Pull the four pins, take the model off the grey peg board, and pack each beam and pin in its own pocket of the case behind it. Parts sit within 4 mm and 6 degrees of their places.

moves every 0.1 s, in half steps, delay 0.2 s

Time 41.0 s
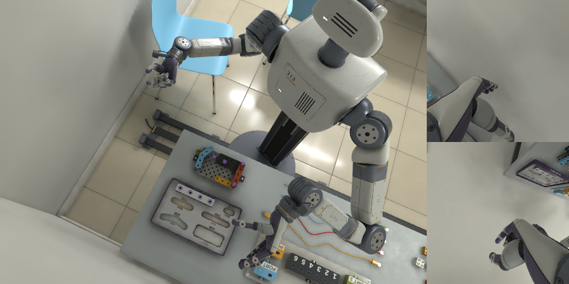C568 R461733398450429450506554416012t515527624i515566625m506544575r490540566l479539560e560772468 L533716260403519487481465592096t515512623i521394624m504394625r487393622l472396602e637747269

R496528492489500460500
R499528489491498461500
R500528487491498461500
R503528484491498461500
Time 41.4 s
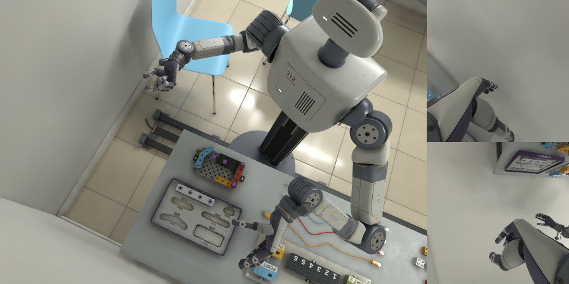C568 R460738397434440455518545413012t515527624i515566625m506544575r490540566l479539560e562770472 L533716260403519487481465592096t515512623i521394624m504394625r487393622l472396602e637747269

R507528480492500460500
R510526475494498461500
R514526470494498461500
R518526466495498459500
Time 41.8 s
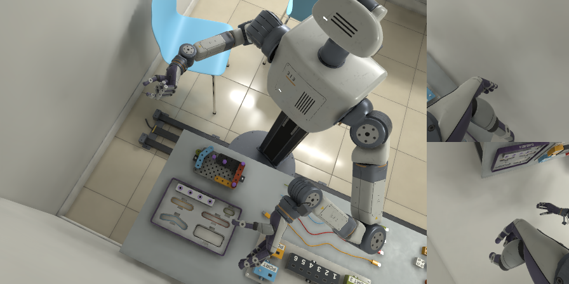C568 R460745393418460458531531410012t515527624i515566625m506544575r490540566l479539560e560765479 L533716260403519487481465592096t515512623i521394624m504394625r487393622l472396602e637747269

R523524462495496459500
R527522458495496459500
R531520453495496459500
R535518451496496461500
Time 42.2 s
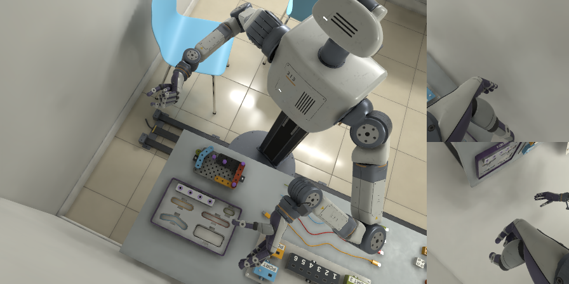C568 R463751386411483457540517410012t515527624i515566625m506544575r490540566l479539560e552755489 L533716260403519487481465592096t515512623i521394624m504394625r487393622l472396602e637747269

R540518452498496459500
R544518451499496460500
R547520450499498460500
R546522455499500460500
